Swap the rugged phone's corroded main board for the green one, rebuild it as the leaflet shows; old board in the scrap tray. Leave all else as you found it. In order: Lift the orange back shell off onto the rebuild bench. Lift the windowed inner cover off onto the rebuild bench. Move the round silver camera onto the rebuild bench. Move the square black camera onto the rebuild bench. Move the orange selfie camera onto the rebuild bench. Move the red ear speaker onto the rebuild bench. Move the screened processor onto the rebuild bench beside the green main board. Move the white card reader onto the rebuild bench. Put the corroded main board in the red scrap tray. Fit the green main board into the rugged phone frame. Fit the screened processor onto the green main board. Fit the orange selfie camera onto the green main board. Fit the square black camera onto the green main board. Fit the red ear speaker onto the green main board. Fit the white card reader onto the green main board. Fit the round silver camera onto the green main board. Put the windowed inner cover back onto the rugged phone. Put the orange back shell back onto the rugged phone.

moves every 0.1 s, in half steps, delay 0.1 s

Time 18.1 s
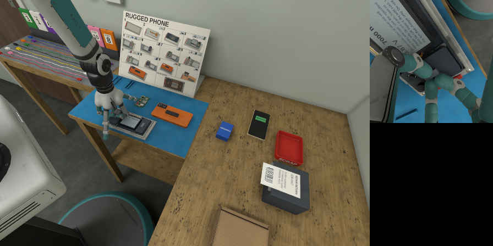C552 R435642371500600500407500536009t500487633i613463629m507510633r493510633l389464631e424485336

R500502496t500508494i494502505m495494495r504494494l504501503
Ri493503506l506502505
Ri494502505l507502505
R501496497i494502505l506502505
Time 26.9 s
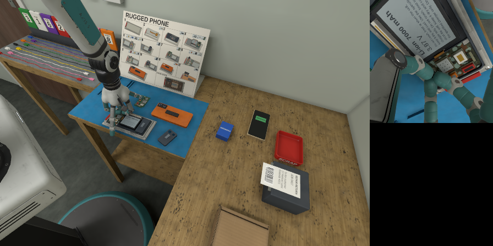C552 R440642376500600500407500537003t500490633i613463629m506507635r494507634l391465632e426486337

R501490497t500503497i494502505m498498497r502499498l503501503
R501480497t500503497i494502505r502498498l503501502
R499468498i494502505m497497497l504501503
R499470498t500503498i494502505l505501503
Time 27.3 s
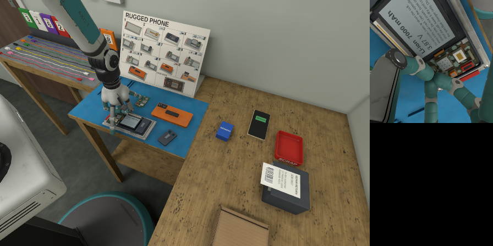C552 R440641376500600500407500537003t500491632i606466635m506508633r494507633l394466636e426485336

Ri494502504r503497497l506502504
R501496497l506502504
Ri497501502l507502504
Ri495501503
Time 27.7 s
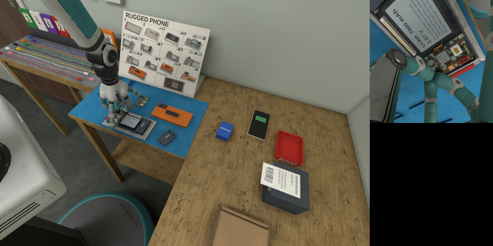C552 R440637376500600500407500537003t500491632i599468640m507508633r494507632l401468640e425483333

R492498498500498500500l505502503
R479498500500494500500l505502502
R455498501500488500500
R427498503500480500500
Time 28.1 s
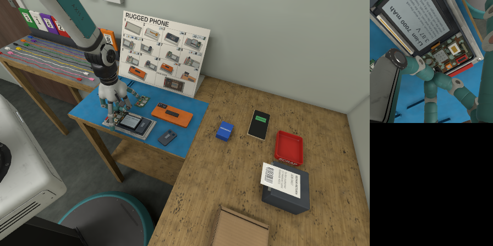C552 R438637376500600500406500535003t500491632i595469643m507508633r494507632l407470643e424483333

R404502503500476500500i499501501l502501501
R395510506500474500500
R409522503501476502500
R439534500501484502500i501500499
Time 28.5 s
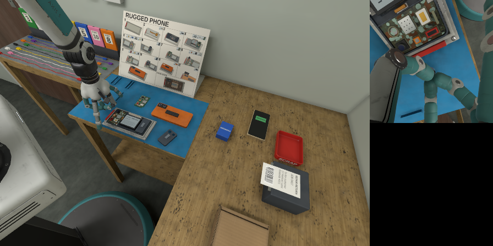C552 R422638377500600499402500522003t500491632i594469643m507508633r494507632l410471644e414483336

R470534500501492502500
R488524499
R497512499i499500500
Ri497501501
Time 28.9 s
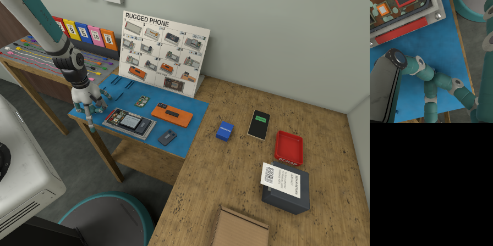C552 R411645378500600500401500511003t500491632i595470643m507508633r494507632l411471645e409487341

hold
R501500497i496501502
hold
Rt500502499i499500500m498498499r502499499
Rt500500499i502500499m500499500r500499500
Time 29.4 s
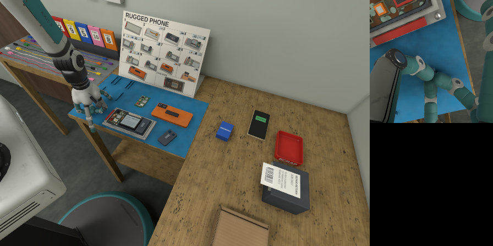C552 R410645378500600500401500511003t500491632i590471645m507508633r494507632l410471645e409487341

Rt500499500m500501500r500501500
Rm500501500r499501500
Rt500498501m501502500r499502500
Rt500498500
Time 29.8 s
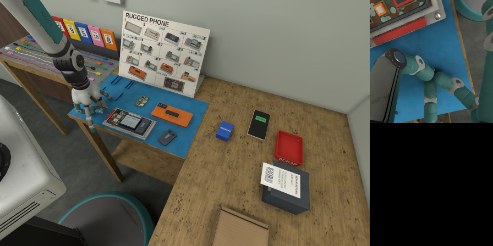C552 R410645378500600500401500511004t500491632i592471644m507508633r493507633l410471645e409487341

Rt500494500i501499499m503504500r498504500l499499499
Rt500494500i511496493m502504499r498505500l491497495
Ri513495492l482494489
Ri513496492l478492484
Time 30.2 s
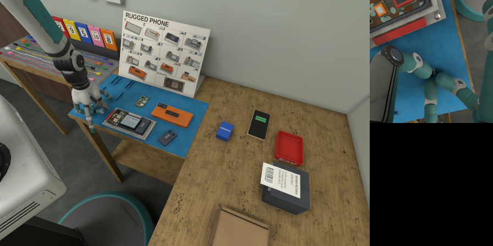C552 R411645378500600500401500511013t500486632i594470643m509511633r491511633l409471644e409487341

Ri510496492l484495488
Ri508497493l492497493
R501492497l497499498
R501484497i504499496
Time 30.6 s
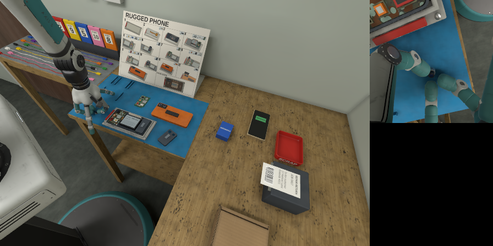C552 R411645378500600500401500511017t500484632i608465633m510513632r490513633l388464630e409488341

R510474497500502500500
R528468497500508500500
R553470497502516499500
R574478499500524500500
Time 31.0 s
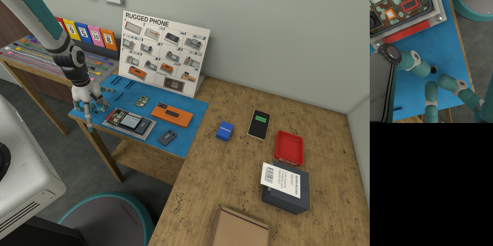C552 R413641378500600500401500514017t500484632i612464629m510513632r490513633l387463629e411484338

R582488497500526500500
R576494498500524500500i500500501
R558496499499518498500
R538498498499512498500i500500501
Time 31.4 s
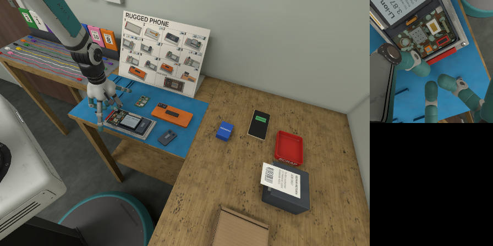C552 R429638378499600500405499531017t500484632i613463629m510513632r490513633l387463629e420483335

R520498499
R508498498502502499500
Ri501500499
hold
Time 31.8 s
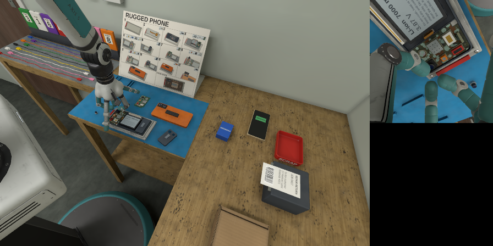C552 R435638378500600500407500536017t500484632i611464631m510513632r490513633l387463629e422484335

hold
R501506497i502499498
R501514497
R499520498
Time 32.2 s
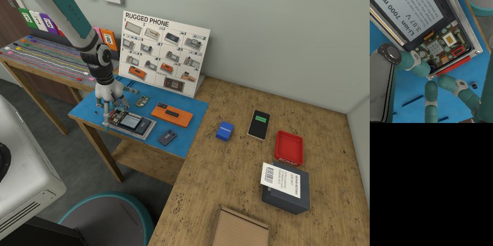C552 R435639378500600500407500536017t500484632i612464630m510513632r490513633l387463629e422484335

R498522496
R500518496
R501510497
R501504497
